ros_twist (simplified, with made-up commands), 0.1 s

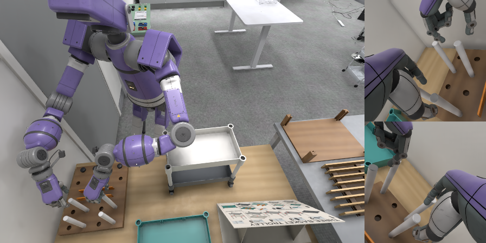R 588 -7 208, 0 0 -100, 64 77 0, 29, tips 15 16 124, 15 78 125, 6 44 74, -10 40 66. L 519 115 208, 0 0 -100, -99 17 0, 29, tips 15 -17 124, 15 -77 125, 6 -44 74, -10 -40 66. Base. Camera 600 530 989, -58 -25 -77, -40 92 0

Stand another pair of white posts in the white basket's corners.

right_twist: {linear: {x: 0.006, y: 0.011, z: -0.140}, angular: {x: 0.00, y: 0.00, z: 0.00}}
right_gripper: {position: 0.029}
right_thumb: {thumb_x: -0.001, thumb_y: 0.009, thumb_z: 0.000}
right_index: {index_x: 0.000, index_y: 0.000, index_z: 0.000}
right_middle: {middle_x: 0.000, middle_y: 0.000, middle_z: 0.000}
right_ring: {ring_x: 0.000, ring_y: 0.000, ring_z: 0.000}
left_twist: {linear: {x: -0.002, y: 0.000, z: -0.140}, angular: {x: 0.00, y: 0.00, z: 0.00}}
left_gripper: {position: 0.028}
left_thumb: {thumb_x: -0.002, thumb_y: -0.022, thumb_z: 0.000}
left_index: {index_x: 0.000, index_y: 0.011, index_z: 0.000}
left_middle: {middle_x: 0.000, middle_y: 0.000, middle_z: 0.000}
left_ring: {ring_x: 0.000, ring_y: 0.000, ring_z: 0.000}
cmd_vel: {linear: {x: 0.000, y: 0.000}, angular: {z: 0.00}}
